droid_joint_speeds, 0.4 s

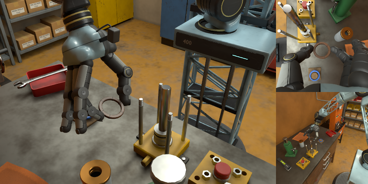R joints 31 27 26 108 26 49 -20, 692 23 1044, 10 50 -86, 99 -11 5, 54, tips 0 -39 176, 30 100 174, 0 38 178, -30 104 173. Torso joints 490. Base. Camera 1010 342 1398, -65 -49 -58, -61 79 0

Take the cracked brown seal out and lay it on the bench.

[-0.21, 0.24, -0.21, -0.03, -0.30, -0.35, 0.11, 0.75, 0.000, 0.000, 0.000, 0.000, 0.000, 0.000, 0.000, 0.000, 0.000, 0.000, 0.000, 0.000, 0.000, 0.000, 0.000, 0.000]
